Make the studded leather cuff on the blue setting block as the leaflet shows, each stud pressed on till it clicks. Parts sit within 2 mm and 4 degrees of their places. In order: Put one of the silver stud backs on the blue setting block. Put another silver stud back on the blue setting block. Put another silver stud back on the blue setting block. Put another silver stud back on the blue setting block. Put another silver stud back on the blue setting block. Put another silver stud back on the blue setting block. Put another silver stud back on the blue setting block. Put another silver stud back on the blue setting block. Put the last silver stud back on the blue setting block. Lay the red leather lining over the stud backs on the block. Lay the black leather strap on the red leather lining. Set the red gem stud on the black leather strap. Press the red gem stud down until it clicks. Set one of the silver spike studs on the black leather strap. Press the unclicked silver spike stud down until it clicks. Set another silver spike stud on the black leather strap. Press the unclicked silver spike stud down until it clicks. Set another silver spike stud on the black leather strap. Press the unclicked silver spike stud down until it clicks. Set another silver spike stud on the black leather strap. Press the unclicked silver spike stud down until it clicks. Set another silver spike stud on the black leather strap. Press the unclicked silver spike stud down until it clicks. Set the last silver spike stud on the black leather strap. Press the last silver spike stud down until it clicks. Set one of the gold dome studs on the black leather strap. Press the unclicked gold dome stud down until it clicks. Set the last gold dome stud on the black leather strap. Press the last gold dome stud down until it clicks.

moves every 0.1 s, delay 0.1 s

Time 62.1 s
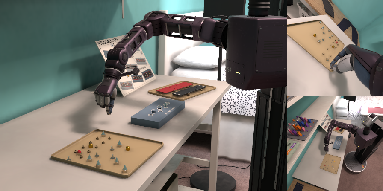C516 R472596548500600500461500408000t513532604i514545605m506537560r492534553l482533548e515526620

R540500539500495499500e541511542
R541500539500494499500e545514539
R541500539501494499500
R540500539501495500500
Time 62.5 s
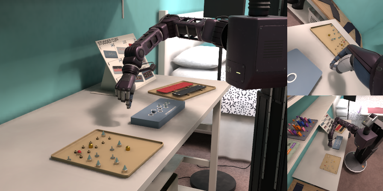C516 R487596562500600500467500405000t513532604i514545605m506537560r492534553l482533548e528529632

R540500539500495500500
R540501540500495499500
R540502540501495499500
R538505537501495499500
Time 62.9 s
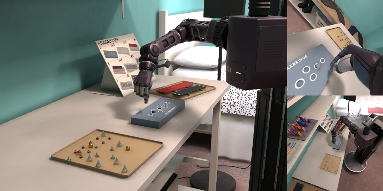C516 R505596581499600500475500403000t513532604i514545605m506537560r492534553l482533548e558536645

R533508532500496499500
R521511521500497499500t501503500m500500499r499500499
R511512511
R503508503
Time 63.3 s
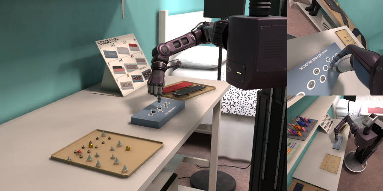C516 R515600590499600499479499402000t513532605i514545605m506537559r491534553l482533548e571538647

hold
R500501500
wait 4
R499500498
hold
